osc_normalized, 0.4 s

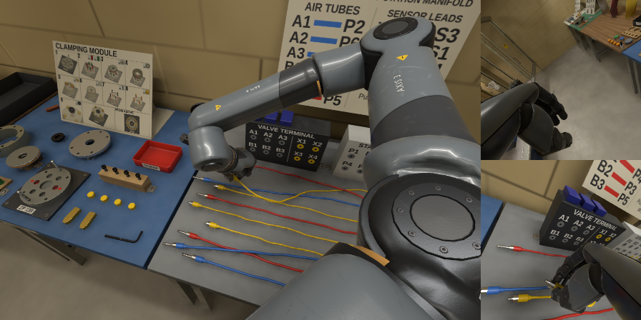R 460 -264 88, 10 6 -99, 15 -99 -5, 7, tips 17 35 123, 25 58 124, 6 59 124, -14 43 56. L 246 524 509, 0 1 -100, -68 -73 -1, 22, tips 16 -28 124, 25 -66 124, 6 -66 124, -13 -40 66. Base. Head -35 48. Camera 115 -45 609, 55 -38 -74, -57 -82 0

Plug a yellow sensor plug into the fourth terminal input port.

[-0.391, -0.132, 0.142, 0.051, -0.013, -0.434, 1.00, 0.000, 0.000, 0.000, 0.000, 0.000, 0.000, 0.000, 0.000, 0.000, 0.000, 0.000, 0.000, 0.000, 0.000, 0.000, 0.000, 0.000, 0.000, 0.54, 0.000, 0.000, 0.000, 0.000, 0.000, 0.000, 0.000, 0.000, 0.000, 0.000, 0.000, 0.000, 0.000, 0.000, 0.000, 0.000, 0.000]
